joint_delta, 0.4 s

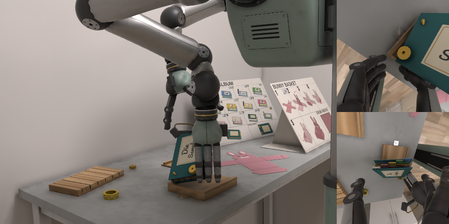R joints 99 20 -110 111 -67 19 -9, 373 -40 197, -29 8 -96, -95 -17 27, 126, tips 0 -76 145, 23 102 129, 0 74 147, -23 102 129. L joints 87 6 -124 129 -63 -23 -29, 247 42 73, -1 -2 -100, 55 -83 1, 28, tips 0 22 144, 23 -23 146, 0 -23 146, -23 -23 147. Torso joints 823. Base. Camera -289 830 376, 64 -76 -14, -77 -64 -4

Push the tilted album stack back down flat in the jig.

R452490478478519464501500t500500500i500500500m500500500r500500500 L501514497470500511493524t500523504i500500500m500500500r500500500 B500500500
